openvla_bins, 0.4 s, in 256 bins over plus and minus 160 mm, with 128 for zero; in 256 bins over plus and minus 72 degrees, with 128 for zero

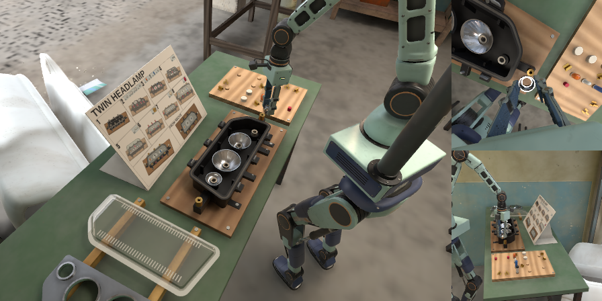R 160 -167 1052, -6 66 75, -26 -73 63, 38. Base. Camera 765, 6 -67 -74

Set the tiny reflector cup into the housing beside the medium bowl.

93 173 101 129 122 121 59 128 128 128
